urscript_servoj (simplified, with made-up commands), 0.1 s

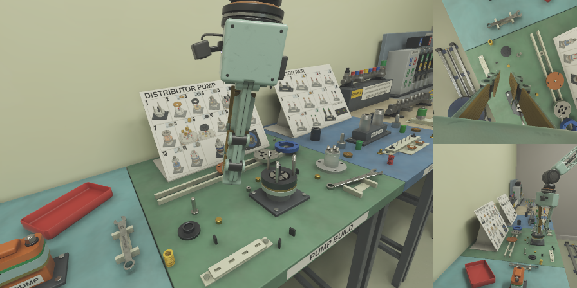R joints 26 26 103 8 42 -40, 735 -302 149, 18 2 -98, 15 -99 1, 30. Torso joints 9. Base. Camera 695 54 344, 17 -91 -37, -99 -15 -9
servoj([0.4469, 0.4474, 1.8063, 0.1410, 0.7390, -0.6961])
rq_move(212)
set_torso([0.009])
set_base([0.000, 0.000, 0.0000])

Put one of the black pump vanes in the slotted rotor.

servoj([0.4413, 0.4792, 1.8065, 0.2996, 0.7143, -1.0795])
